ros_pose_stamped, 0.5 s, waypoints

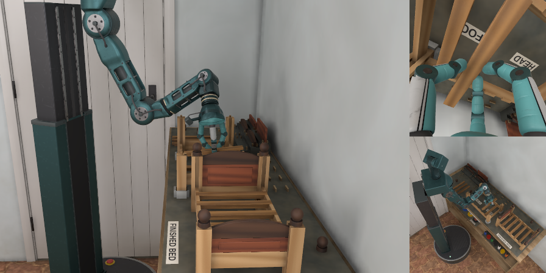R 499 16 139, 10 4 -99, -35 94 0, 23, tips 0 -28 153, 15 9 151, -13 8 151. Base. Camera 863 -1206 580, -30 91 -30, 95 32 2
pose: {position: {x: 0.4995, y: 0.0162, z: 0.1385}, orientation: {x: -0.179, y: 0.982, z: 0.009, w: 0.052}}
gripper: {position: 0.0233}
thumb: {thumb_x: 0.0000, thumb_y: -0.0276, thumb_z: 0.1527}
index: {index_x: 0.0147, index_y: 0.0085, index_z: 0.1506}
middle: {middle_x: -0.0132, middle_y: 0.0076, middle_z: 0.1514}
base: {forward: 0.0000, left: 0.0000, turn_left: 0.000}

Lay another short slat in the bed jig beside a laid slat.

pose: {position: {x: 0.4837, y: 0.0132, z: 0.1191}, orientation: {x: -0.193, y: 0.981, z: 0.002, w: 0.002}}
gripper: {position: 0.0082}
thumb: {thumb_x: 0.0000, thumb_y: -0.0148, thumb_z: 0.1478}
index: {index_x: 0.0138, index_y: 0.0023, index_z: 0.1490}
middle: {middle_x: -0.0101, middle_y: -0.0004, middle_z: 0.1484}
base: {forward: -0.0001, left: 0.0000, turn_left: 0.000}
